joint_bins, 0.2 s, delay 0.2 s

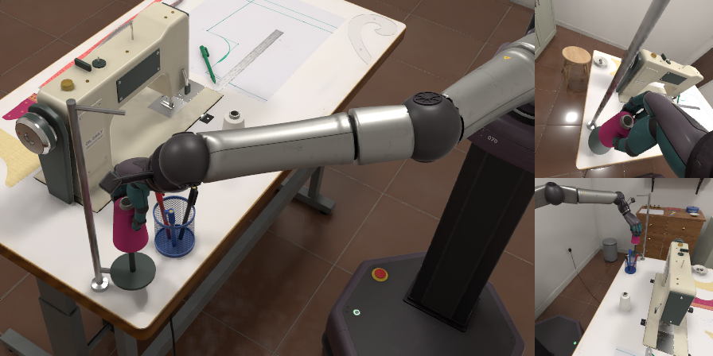R joints 18 87 -73 33 40 63 80, 613 -499 226, 15 -7 -99, -44 -90 0, 41, tips 14 18 124, 21 74 126, 4 73 126, -12 67 122, -28 70 109. Torso joints 798. Camera 1183 33 1129, -62 -31 -72, -52 85 8

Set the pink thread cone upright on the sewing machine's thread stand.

131 138 121 120 135 127 133 70 128 128 128 128 128 128 128 128 128 128 128 128 128 128 128 128
